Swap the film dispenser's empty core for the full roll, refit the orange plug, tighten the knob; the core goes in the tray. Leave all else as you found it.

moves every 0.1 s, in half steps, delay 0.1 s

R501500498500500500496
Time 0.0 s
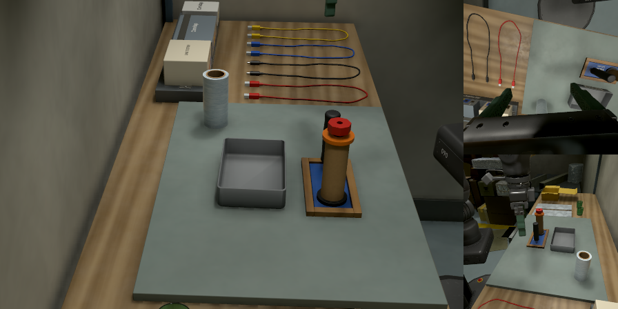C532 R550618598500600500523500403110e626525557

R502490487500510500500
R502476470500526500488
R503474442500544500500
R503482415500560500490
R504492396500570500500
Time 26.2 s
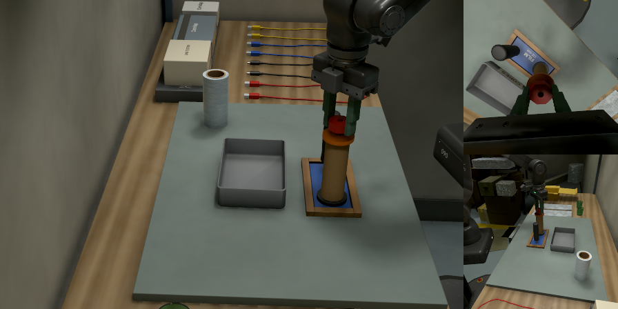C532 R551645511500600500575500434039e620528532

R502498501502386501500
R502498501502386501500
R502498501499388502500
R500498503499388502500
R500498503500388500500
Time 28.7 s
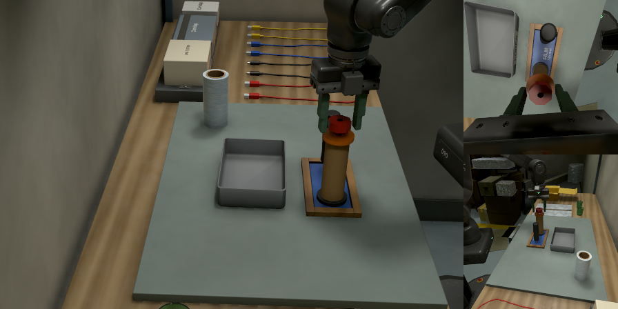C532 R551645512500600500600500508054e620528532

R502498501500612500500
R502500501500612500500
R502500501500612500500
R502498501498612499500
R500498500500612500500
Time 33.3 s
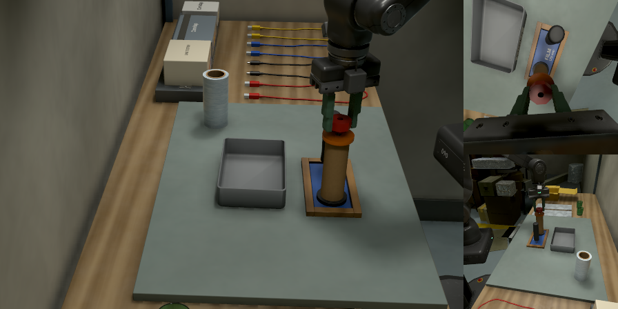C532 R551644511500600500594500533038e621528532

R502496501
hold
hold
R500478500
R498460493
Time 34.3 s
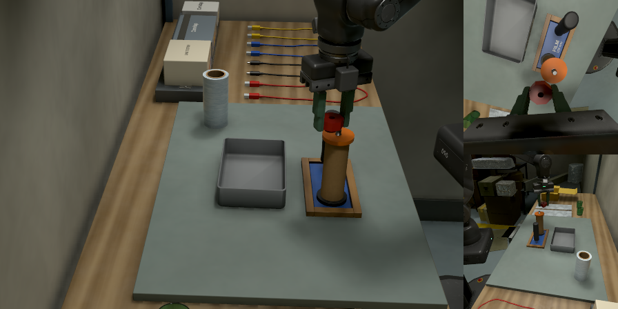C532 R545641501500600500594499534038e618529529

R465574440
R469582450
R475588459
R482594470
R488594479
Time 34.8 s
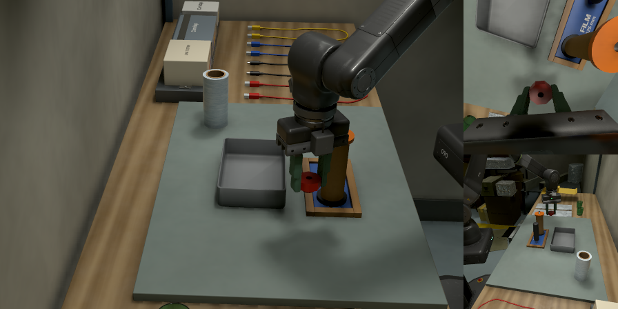C532 R535663487501600500594499534038e601541514

R494584488
R496570495
R500548500
R502528501
R502514501
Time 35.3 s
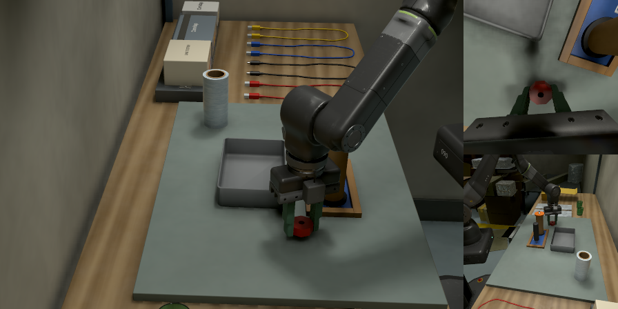C532 R534682484500600500594500534038e590552505

R502506501500500500520
R502502501
hold
hold
hold
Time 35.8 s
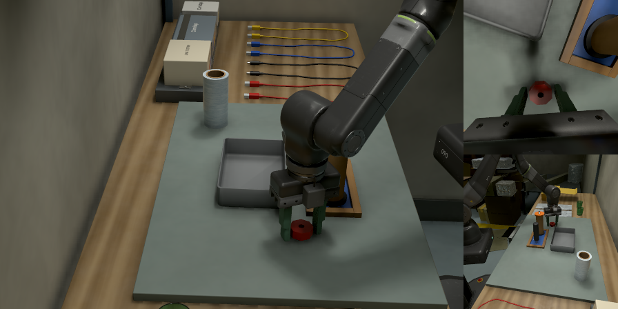C532 R534684484500600500594500534058e589554504

hold
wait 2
R500472503
R500442503500500500506
R504416505
R507404510500500500513
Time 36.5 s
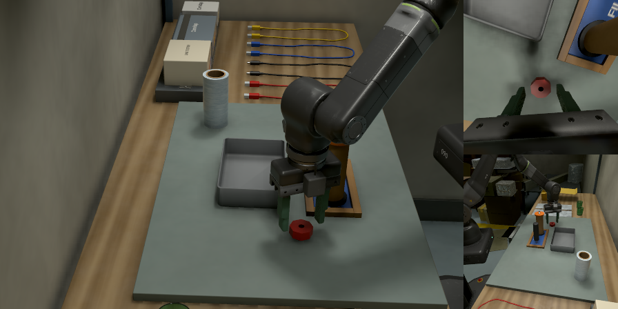C532 R534676484500600500594500534059e592551506

R511400518
R517402527500500500505
R523406539
R531412550
R539424561
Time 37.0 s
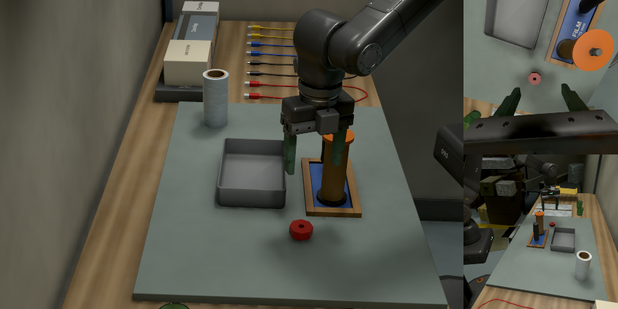C532 R538650491500600500594500534076e606537518

R543438569
R544462575
R544484572
R533508554
R520524530
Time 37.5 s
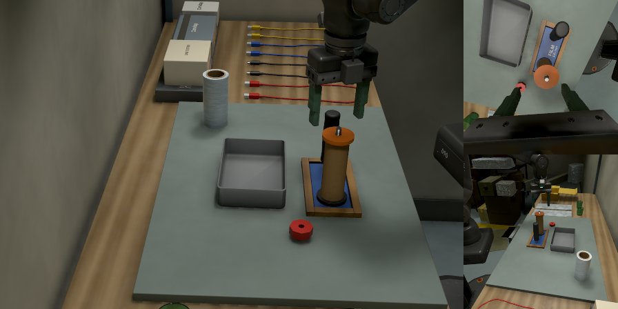C532 R550639509500600500594500534076e621528532

R508520513
hold
hold
hold
R501518498
R501536498
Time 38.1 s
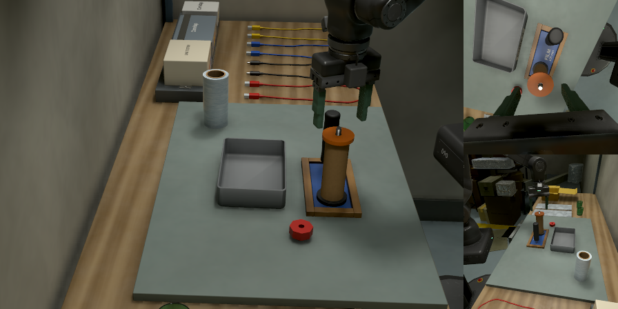C532 R551642512500600500594500534076e622527533

R501536498
R501526498
R500514500
R502506501
R502502501
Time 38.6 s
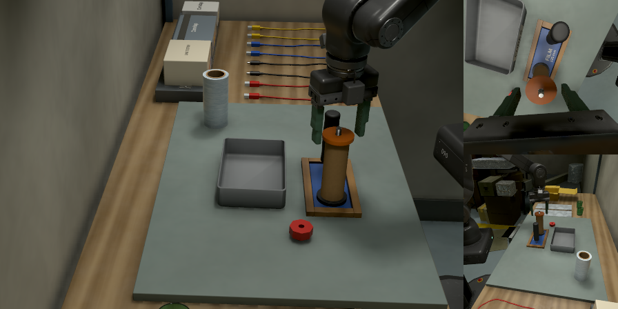C532 R551650511500600500594500534076e617529530

hold
R502500501500500500460
R502500501500500500460
R502498501500500500460
R502498501500500500460
R502498501499500502490
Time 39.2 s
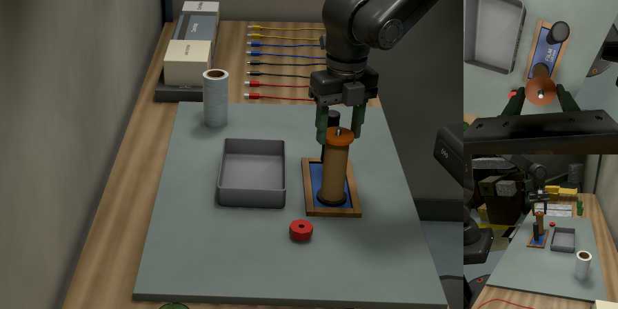C532 R551650511500600500594500534057e617529530

R502500501499500502490
R502498501500500500490
hold
hold
R502500501
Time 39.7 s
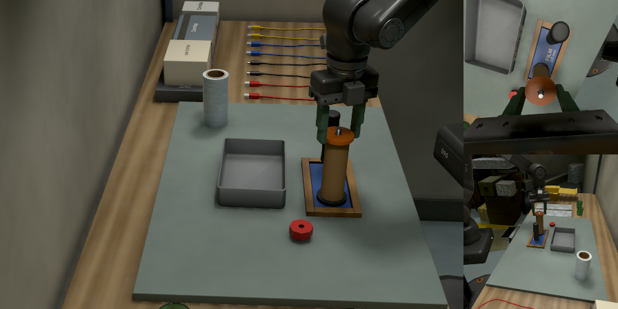C532 R551650511500600500594500534057e617529530

hold
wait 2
R502470501
R502440501
R502428497
R503434490
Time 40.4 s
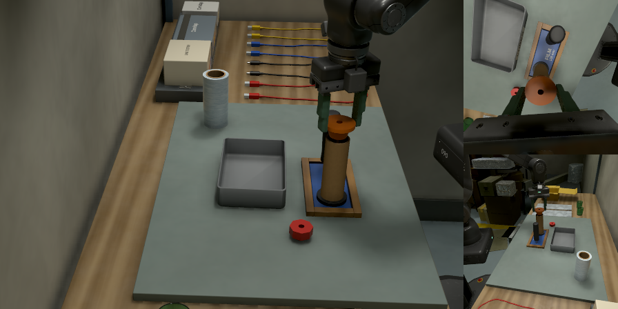C532 R551642511500600500594500534057e621528532

R500458466
R499488440
R499520417
R499542407
R499558410
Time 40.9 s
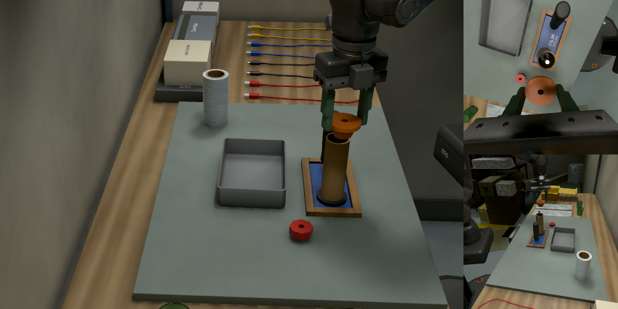C532 R551638496500600501594500534057e622528529

R498566414
R500576423
R501584431
R501590444
R500594456
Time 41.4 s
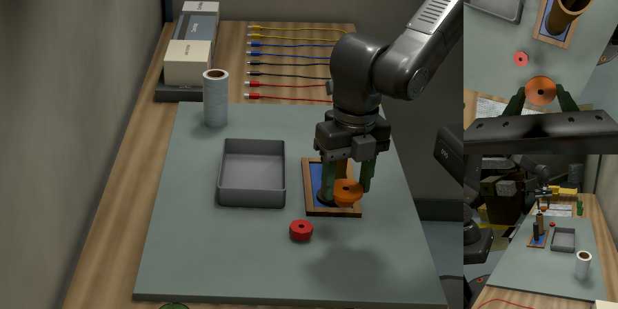C532 R550659475500600501594500534057e611537511

R499588472
R501576486
R502554497
R502532501
R500516503
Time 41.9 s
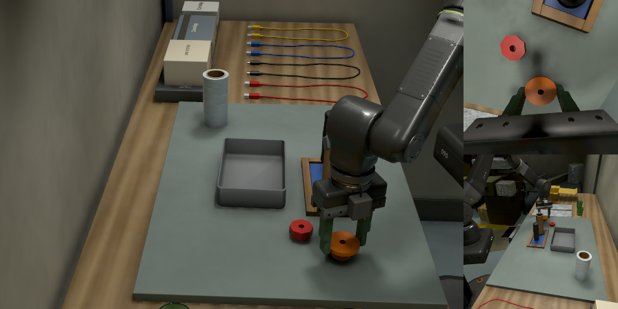C532 R550679469500600500594500534057e601549498

R500508503500500500518
hold
hold
R502500501
hold
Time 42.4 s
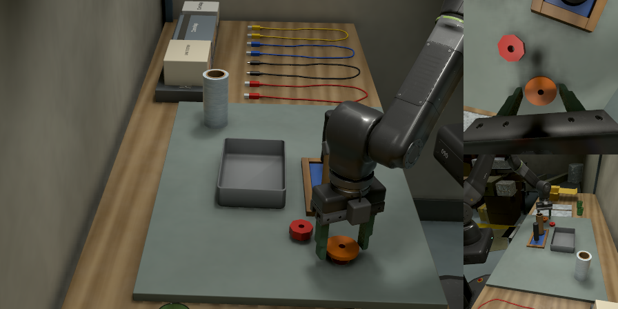C532 R550681469500600500594500534075e600550497

hold
hold
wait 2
R500472503
R501446506500500500497
R503426522
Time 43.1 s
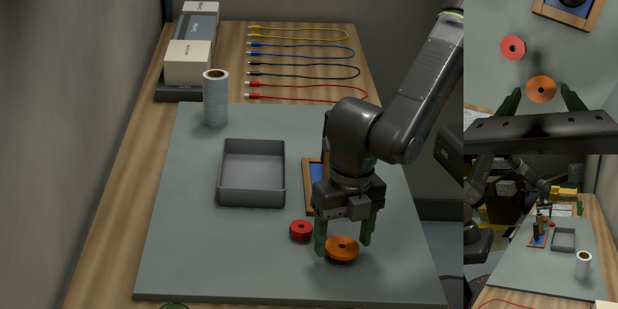C532 R550677469500600500594500534075e601549498

R503420540
R502418558500500500497
R502422568500500500495
R503424577
R502428581
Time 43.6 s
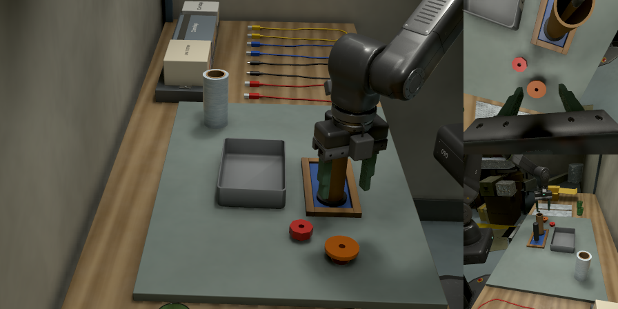C532 R550656482500600500594500534067e610537513

R503434584
R503442587
R504452585
R504468580
R503492557
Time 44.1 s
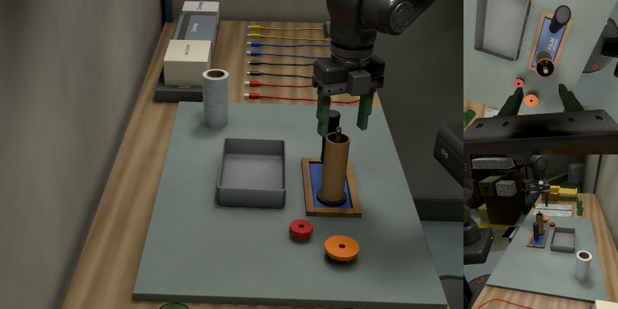C532 R551641505500600500594500534067e621528529

R501512533
R499514514
hold
R502500501
hold
R503502500
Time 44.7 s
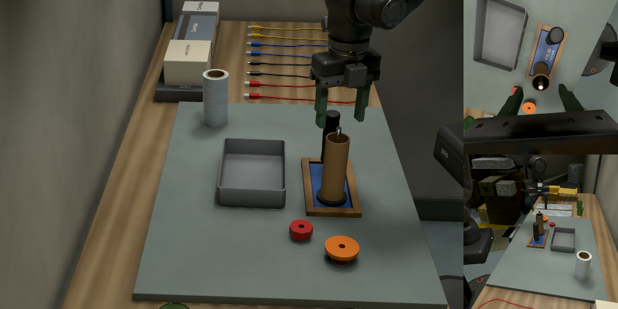C532 R551642511500600500594500534067e622527533

R503518500
R502536501
R502550501
R500556500
R500548500
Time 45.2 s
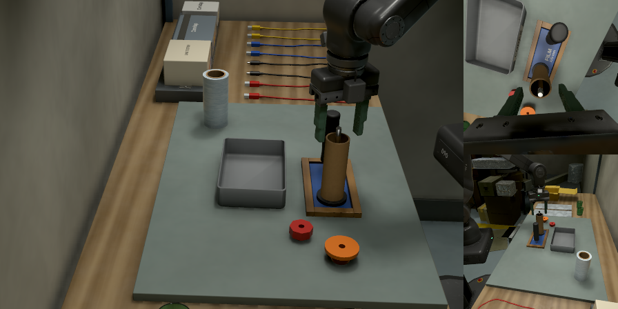C532 R551651511500600500594500534067e618529530

R502532501
R502516501
R502508501
hold
hold
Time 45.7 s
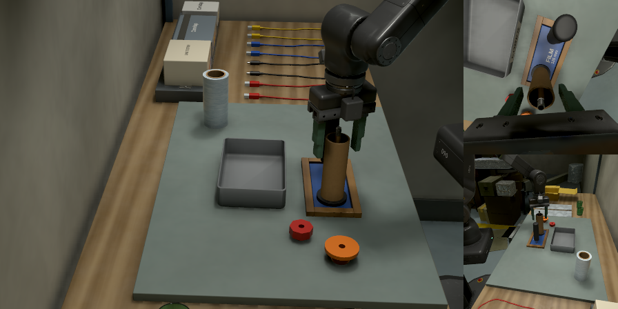C532 R551658511500600500594500534067e613532527

R502498501500500500472
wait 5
R502500501500500500495
hold
hold
R502478501
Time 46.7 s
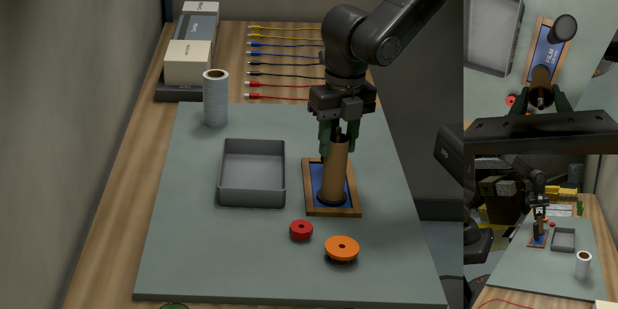C532 R551657511500600500594500534043e613532527

R502454501
R502428501
R502410501
R503398502
R502394501
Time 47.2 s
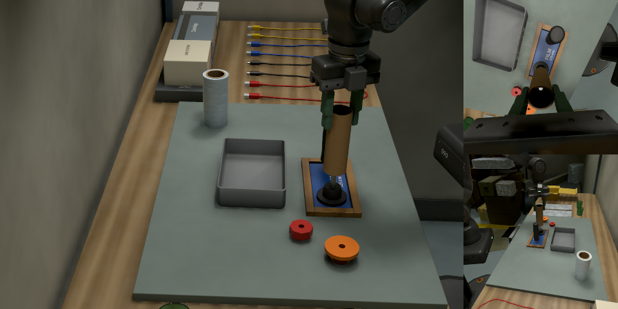C532 R551640511500600500594500534043e621528532

R502394501
R500402500
R491426506
R477456511
R452492522
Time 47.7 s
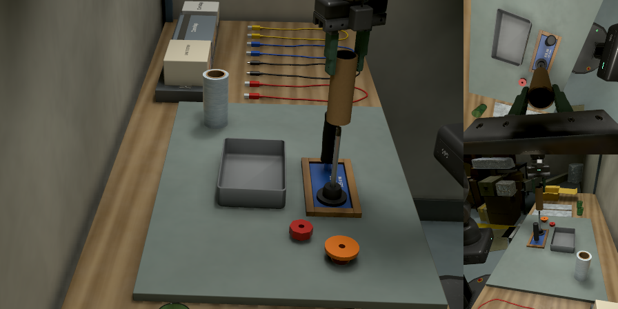C532 R550616512500600500594500534043e632524539

R430520531
R418542537
R417554538
R420562538
R424568536
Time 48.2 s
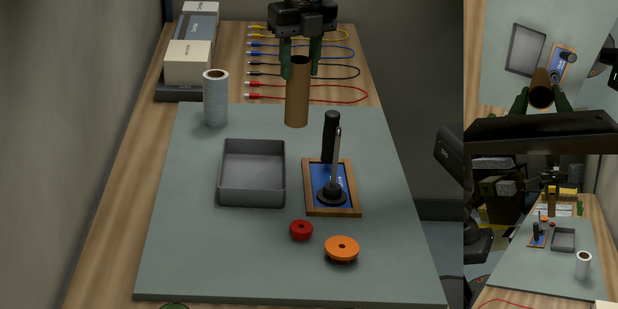C532 R530625521501600500594499534043e616529535

R432574532
R441578529
R460568520
R477552511
R492528504
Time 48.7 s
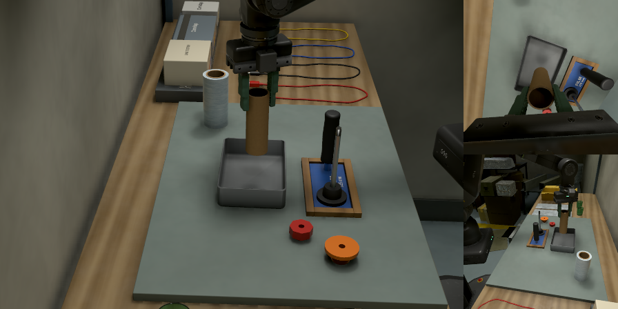C532 R514644528501600500594499534043e595539534

hold
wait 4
R503498500
hold
R503498500
hold
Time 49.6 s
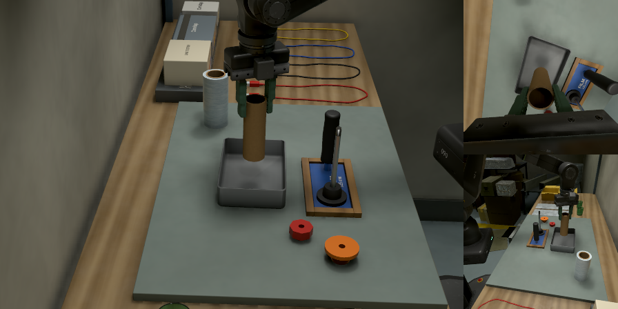C532 R514647528500600500594500534043e593540533

hold
R502520501
R502540501
R502550501
R503548500
R503536500
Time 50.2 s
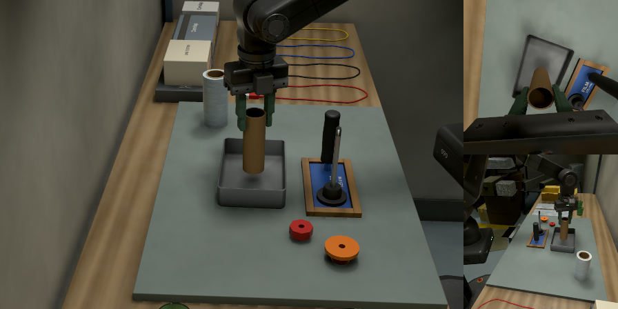C532 R514655529500600500594500534043e590543532

R502522501
R502512501
R502508501500500500524
hold
hold
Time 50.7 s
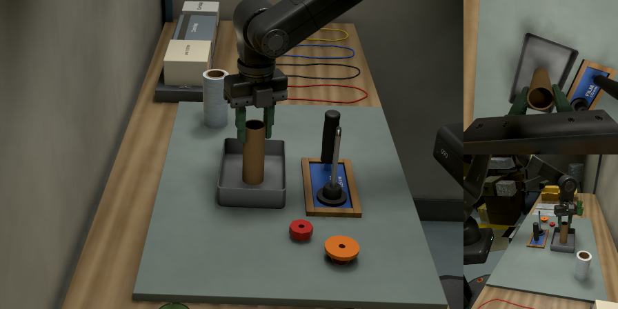C532 R514660529500600500594500534043e587545532

hold
hold
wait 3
R503472500
R502444501499500502503
R497434510
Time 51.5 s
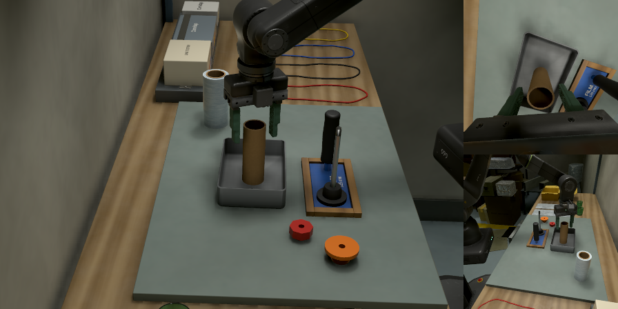C532 R514659529500600500594499534067e588544532

R494440525500500500509
R484450553
R475458578500500500516
R469468596
R468476601500500500510
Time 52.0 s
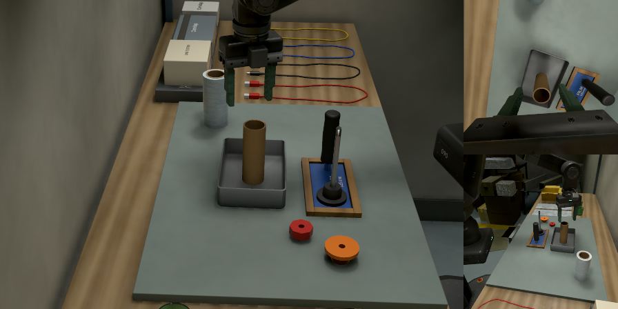C532 R510644539500600500594500534077e592540538

R468486601
R467490602
R469496604
R469502604
R469512599
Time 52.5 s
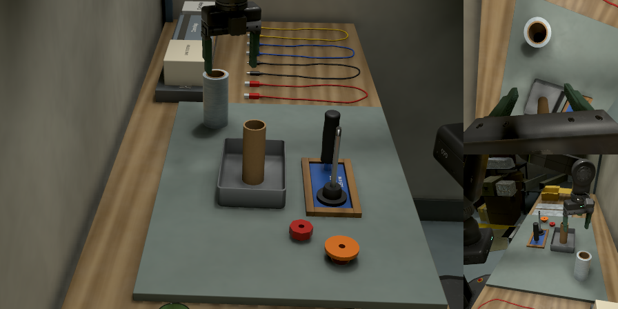C532 R501640567500600499594500534087e585545550

R471520593
R479530569
R488534541
R497520515
R500504503
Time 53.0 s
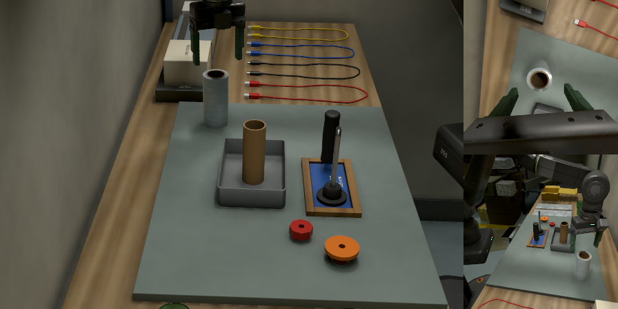C532 R495647589500600499594500534087e576553560

hold
hold
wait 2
R504498495
hold
hold
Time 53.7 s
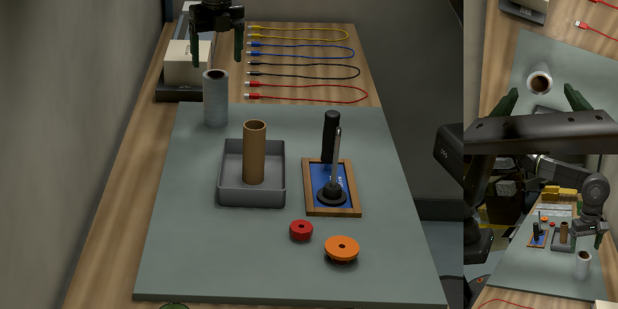C532 R495648589500600500594500534087e576553560

R501498498
hold
R501500498
R503516500
R500534500
R500546500
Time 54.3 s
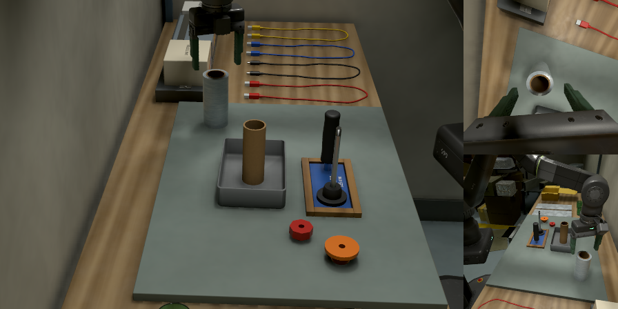C532 R494650589500600500594500534087e575554560

R500548500
R502538501
R502526501
R501514498
R501506498
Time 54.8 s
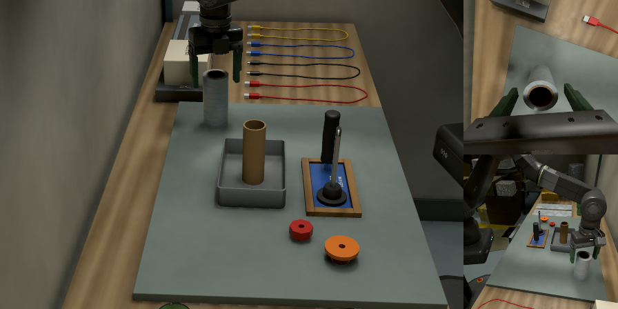C532 R494661589500600500594500534087e571558561

hold
R503498500500500500465
hold
hold
R501498498
hold
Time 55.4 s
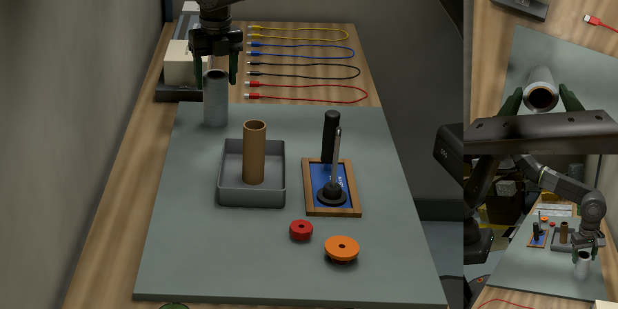C532 R494661589500600500594500534058e571559561

hold
hold
R501498498502500501495
hold
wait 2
R504476498
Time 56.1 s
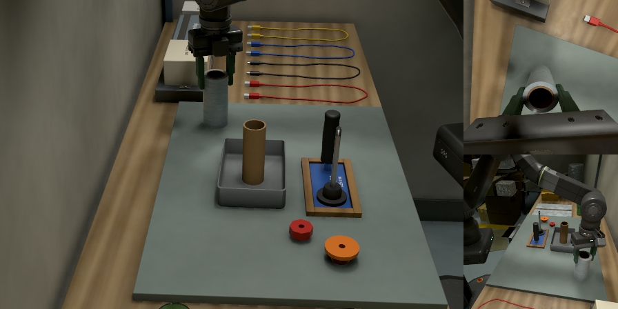C532 R494661589500600500594500534056e571559561

R508450493
R522430474
R537426453
R548430438
R554438430
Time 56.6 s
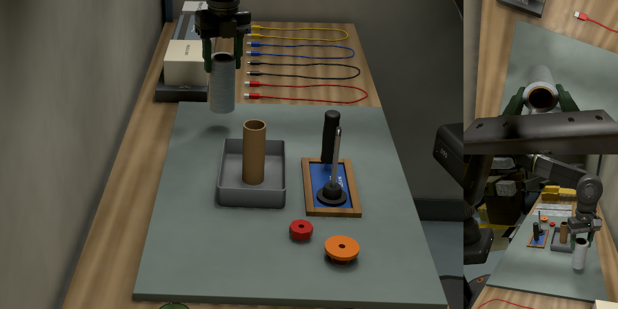C532 R499647582499600500594500534056e578551558

R556444427
R557448425
R558450424
R560454422
R560456422
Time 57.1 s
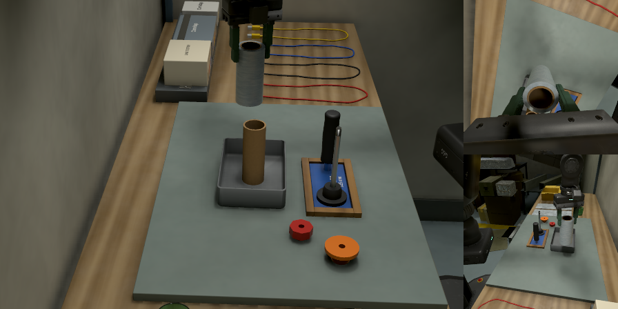C532 R514633562499600501594500534056e596537548

R561458423
R562460422
R562462419
R562466419
R561468421
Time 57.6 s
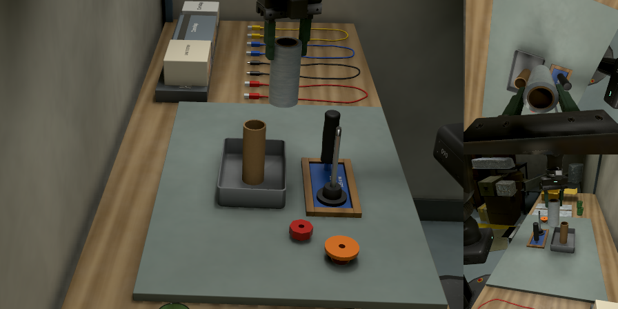C532 R530623540499600501594500534056e614529542

R564470420
R564474420498500499500
R562482419
R558490424
R544502443
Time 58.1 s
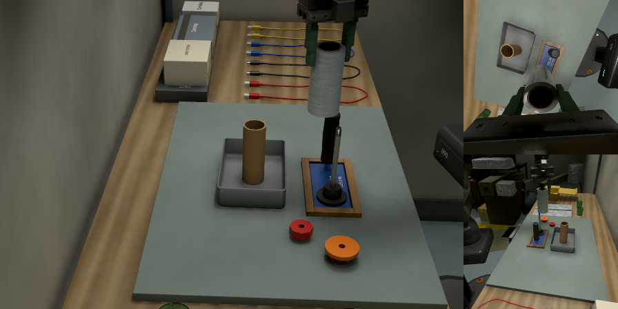C532 R546616518500600501594500534056e629525539

R529514464
R512512484
hold
hold
hold
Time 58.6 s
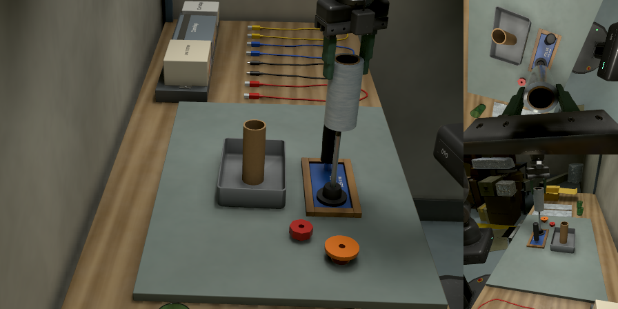C532 R551619511500600500594500534056e632524538

hold
hold
R500500503
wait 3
R503520502
R502548501
